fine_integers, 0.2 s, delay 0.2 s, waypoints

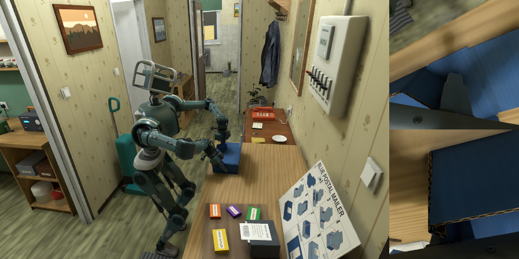R 474 -118 29, 60 0 -80, 0 100 0, 8. L 430 143 26, 5 -5 -100, 65 76 -1, 0. Base. Camera 587 -1223 856, -23 87 -44, 97 22 -7
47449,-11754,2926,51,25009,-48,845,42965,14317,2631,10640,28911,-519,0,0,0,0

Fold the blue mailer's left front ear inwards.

47388,-11771,2491,-144,25035,-36,0,44026,9491,2580,7632,29665,-3734,43,-1,29,1
